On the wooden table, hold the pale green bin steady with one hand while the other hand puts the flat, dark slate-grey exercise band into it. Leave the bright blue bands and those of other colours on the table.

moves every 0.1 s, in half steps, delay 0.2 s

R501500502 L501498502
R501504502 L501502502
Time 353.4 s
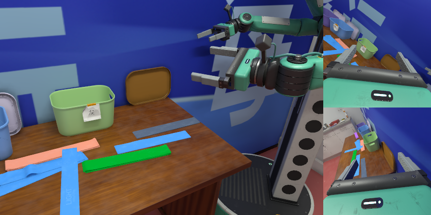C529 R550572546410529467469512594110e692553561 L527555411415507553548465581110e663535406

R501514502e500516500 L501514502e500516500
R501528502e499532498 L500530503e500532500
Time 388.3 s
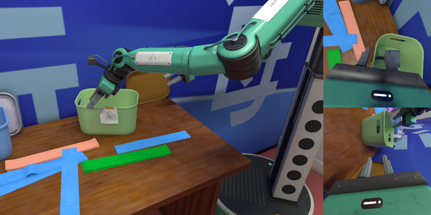C529 R509613511418538457466408482029e634593583 L438615457438579502496494600040e552550410

L497528500
L501512502
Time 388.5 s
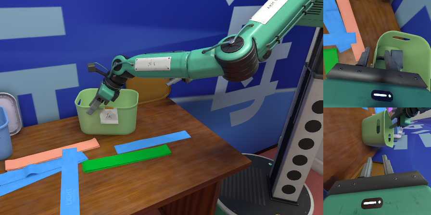C529 R509613511418538457466408482029e634593583 L438621457438579502496494600040e551552413

hold
L503498500
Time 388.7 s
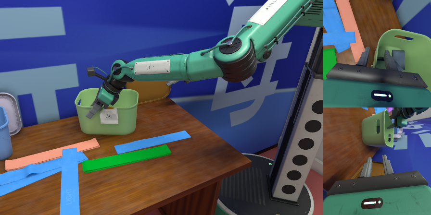C529 R509613511418538457466408482029e634593583 L437624457438579502496494600040e551553414

L503498500500500500460
hold
hold
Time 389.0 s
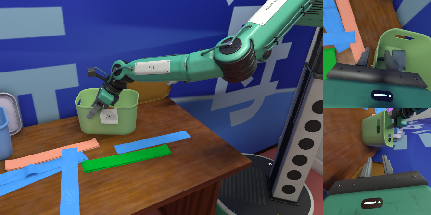C529 R509613511418538457466408482029e634593583 L437624457438579502496494600040e551553415

hold
hold
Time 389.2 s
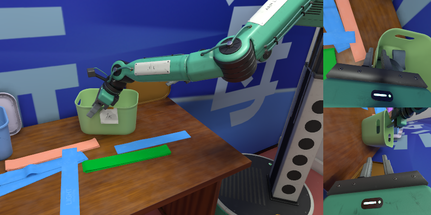C529 R509613511418538457466408482029e634593583 L437624457438579502496494600011e551553415

hold
hold
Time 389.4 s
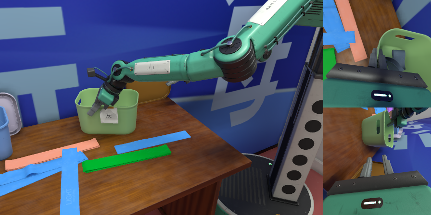C529 R509613511418538457466408482029e634593583 L437624457438579503496493600003e551553415

L495482494497492500500
L489470489497486500500
L479472489500478500500
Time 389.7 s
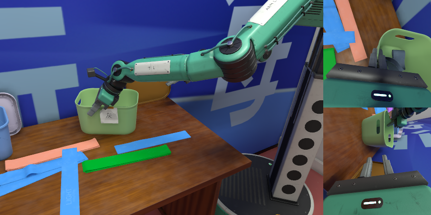C529 R509613511418538457466408482029e634593583 L437624456438579502496494600003e551553415

L470484488501472502500
L464494490501470502500
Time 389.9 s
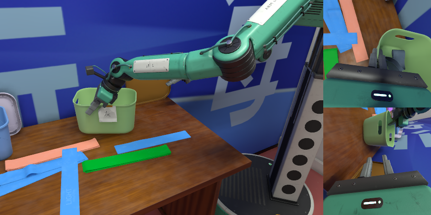C529 R509613511418538457466408482029e634593583 L436621455438579498491495599003e550552415

L464496490500468500500
L465500494500470500500
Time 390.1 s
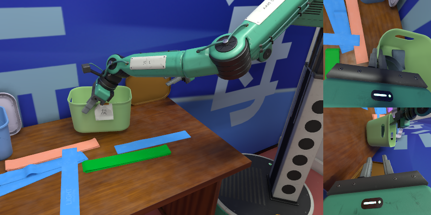C529 R509613511418538457466408482029e634593583 L432620453439579492480495598003e548553419

L468506498500474500500
L480512500500484500500
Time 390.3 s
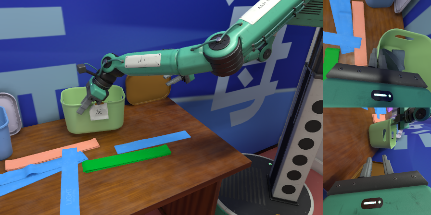C529 R509613511418538457466408482029e634593583 L427620452441579482466495594003e542552429

L494514505502492499500
L501508504
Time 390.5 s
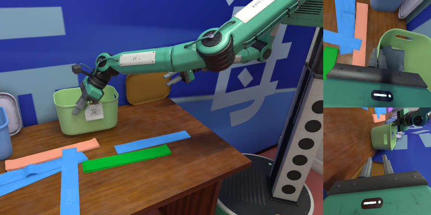C529 R509613511418538457466408482029e634593583 L423622452443579477458495590003e539552436

L503502500498500501537
hold
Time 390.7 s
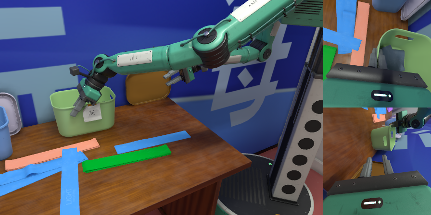C529 R509613511418538457466408482029e634593583 L422624452443579477456494589003e539552437

L503500500
hold
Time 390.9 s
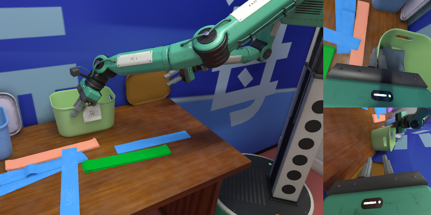C529 R509613511418538457466408482029e634593583 L422624452442579477456494590009e539552437

hold
hold
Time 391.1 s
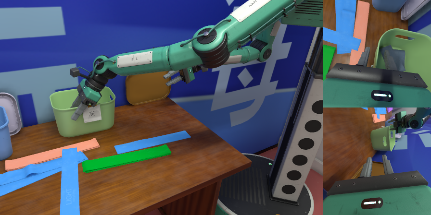C529 R509613511418538457466408482029e634593583 L422624452443579477456495590040e539552438

L504464502
L508432504
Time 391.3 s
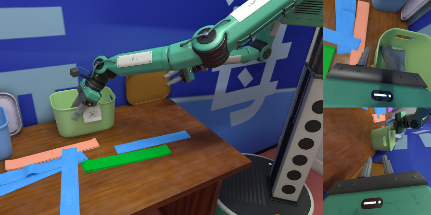C529 R509613511418538457466408482029e634593583 L422624452443579476456495590040e539552438

L517414499
L529412495
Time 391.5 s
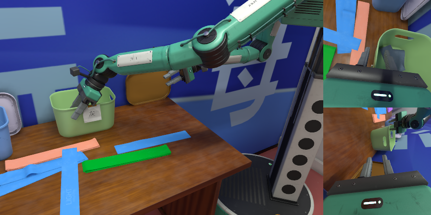C529 R509613511418538457466408482029e634593583 L422622452443579476456495590040e539552436

L551424488
L571442480
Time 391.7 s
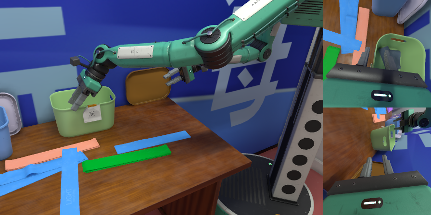C529 R509613511418538457466408482029e634593583 L424612452443578476456495590040e540550430

L581452474
L583458476
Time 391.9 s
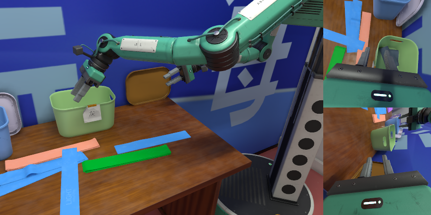C529 R509613511418538457466408482029e634593583 L429604451443578476456495590040e543549421

L571466480
L552474485
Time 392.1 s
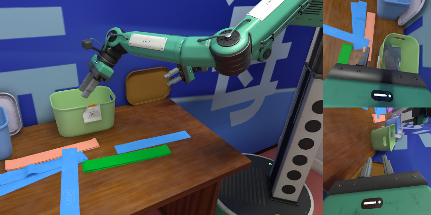C529 R509613511418538457466408482029e634593583 L437599448442578476456495590040e549548412

L529486492
hold
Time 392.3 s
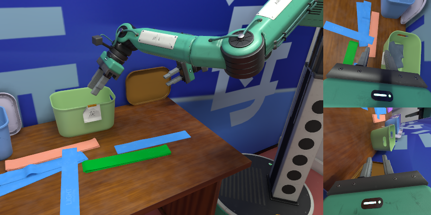C529 R509613511418538457466408482029e634593583 L447594445442578476456495590040e555546402

hold
hold
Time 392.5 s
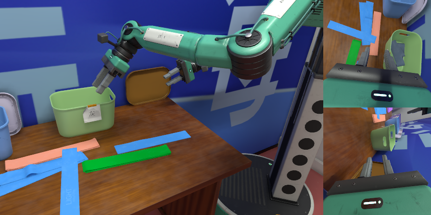C529 R509613511418538457466408482029e634593583 L449593444443578476456495590040e555546402

hold
hold
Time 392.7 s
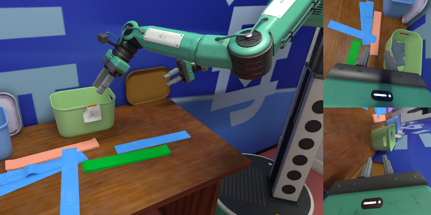C529 R509613511418538457466408482029e634593583 L449593444443579476456495590040e555546402

hold
hold
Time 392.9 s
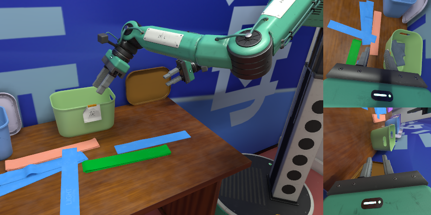C529 R509613511418538457466408482029e634593583 L449593444443579476456495590040e555546402

hold
hold
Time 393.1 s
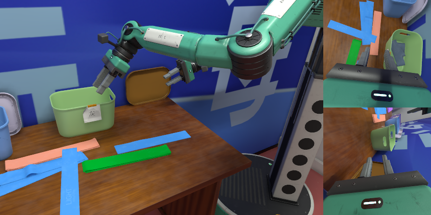C529 R509613511418538457466408482029e634593583 L449593444443579476456495590040e555546402

hold
hold
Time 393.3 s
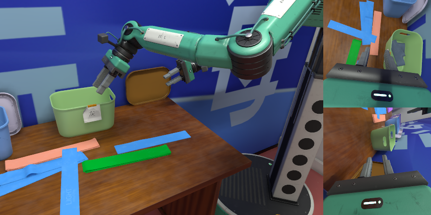C529 R509613511418538457466408482029e634593583 L449593444443579476456495590040e555546402

hold
hold
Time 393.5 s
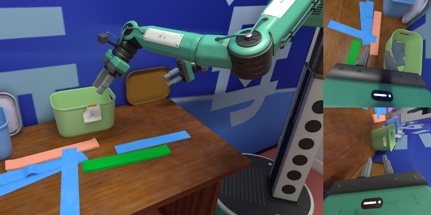C529 R509613511418538457466408482029e634593583 L449593444443579476456495590040e555546402

done
